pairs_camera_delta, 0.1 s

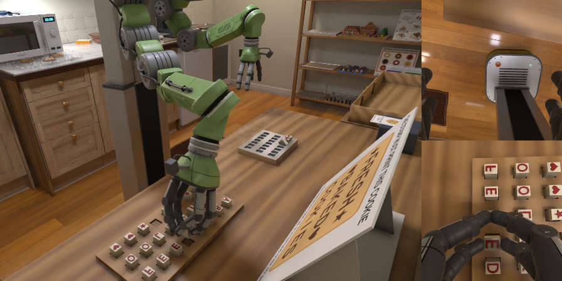R -56 170 593, -26 96 7, -80 -26 54, 0, tips 18 -7 146, 18 6 146, -18 17 147, -18 -16 147. L 164 -244 1252, 2 89 46, -46 41 -78, 126, tips 18 74 147, 18 -74 147, -18 -74 147, -18 74 147. Base. Camera 486, -2 -89 -46

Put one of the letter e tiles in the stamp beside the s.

R: position x=+1 y=-4 z=+0 rotation rx=+0.0 ry=+0.0 rz=+0.1 thumb thumb_x=+0 thumb_y=+3 thumb_z=-1 index index_x=+0 index_y=-3 index_z=-1 middle middle_x=+0 middle_y=-4 middle_z=-1 ring ring_x=+0 ring_y=+4 ring_z=-1 | L: position x=+0 y=+0 z=+0 rotation rx=+0.0 ry=+0.0 rz=-0.1 | base forward=+0 left=+0 turn_left=+0.0
